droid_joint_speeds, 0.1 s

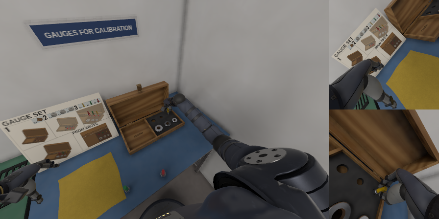R joints 26 30 -16 88 22 -66 6, 633 -326 65, 10 -15 -98, 99 11 8, 4, tips 15 35 124, 26 55 126, 7 53 125, -10 42 56, -22 42 51. L joints 42 89 -60 133 52 -47 44, 419 316 153, 0 0 -100, -97 23 0, 96, tips 15 12 123, 21 -105 125, 4 -107 126, -13 -107 122, -28 -105 102. Torso joints 790. Base. Camera 123 -37 644, 64 -32 -70, -45 -89 0

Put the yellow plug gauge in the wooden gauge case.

[0.00, 0.00, 0.00, 0.00, 0.00, 0.00, 0.00, 1.00, 0.000, 0.000, 0.000, 0.000, 0.000, 0.000, 0.000, 0.000, 0.000, 0.000, 0.000, 0.000, 0.000, 0.000, 0.000, 0.00, 0.00, 0.00, 0.00, 0.00, 0.00, 0.00, 0.00, 0.000, 0.000, 0.000, 0.000, 0.000, 0.000, 0.000, 0.000, 0.000, 0.000, 0.000, 0.000, 0.000, 0.000, 0.000, 0.000, 0.000, 0.000, 0.00]
